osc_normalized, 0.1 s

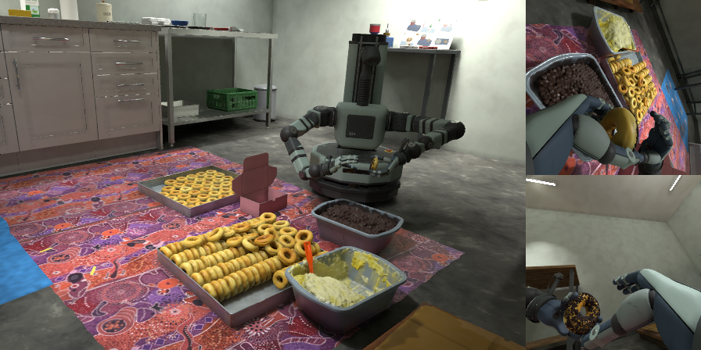R 536 -18 329, 0 100 -1, 71 0 70, 81, tips 12 -11 103, 18 88 104, 3 89 106, -11 90 102. L 543 56 328, 2 -100 0, -70 -1 71, 59, tips 13 0 104, 17 -71 105, 3 -72 105, -11 -67 103. Base. Camera 2334 -89 834, -93 -18 -31, -20 98 4

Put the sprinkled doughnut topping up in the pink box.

[0.004, 0.078, 0.001, 0.000, 0.000, 0.000, -1.00, 0.000, 0.000, 0.000, 0.000, 0.000, 0.000, 0.000, 0.000, 0.000, 0.000, 0.000, 0.000, 0.000, 0.000, 0.000, 0.000, 0.000, 0.000, -0.41, 0.000, 0.000, 0.000, 0.000, 0.000, 0.000, 0.000, 0.000, 0.000, 0.000, 0.000, 0.000, 0.000, 0.000, 0.000]
